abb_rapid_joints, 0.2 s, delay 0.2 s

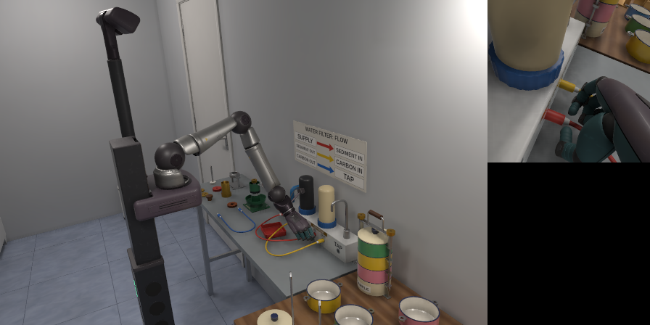R joints -13 79 -22 89 96 -18 10, 574 -155 847, 34 -1 -94, -2 -100 0, 9, tips 18 31 107, 18 64 108, 7 45 72, -10 41 62, -21 39 58. Torso joints 872. Base. Camera -215 -1380 1701, 37 87 -32, 91 -41 -9
MoveAbsJ [-12.7,78.9,-22.4,89.4,96.2,-18.3,10.1], vmax, fine, tool0;
g_MoveTo 8.6;
Set_thumb [17.7,30.5,107.1];
Set_index [18.1,63.7,107.6];
Set_middle [6.6,44.5,72.1];
Set_ring [-9.9,41.1,61.7];
Set_little [-21.1,39.1,58.0];
Set_torso [871.9];
Set_base [0.0,0.0,0.0];

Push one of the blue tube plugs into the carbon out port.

MoveAbsJ [-19.1,71.6,-26.0,101.7,77.8,-15.8,28.0], vmax, fine, tool0;
g_MoveTo 11.4;
Set_thumb [17.7,28.5,106.1];
Set_index [17.1,65.7,107.6];
Set_middle [6.6,44.0,74.6];
Set_ring [-9.9,41.3,64.8];
Set_little [-20.7,39.2,58.8];
Set_torso [872.9];
Set_base [-0.5,0.0,0.0];
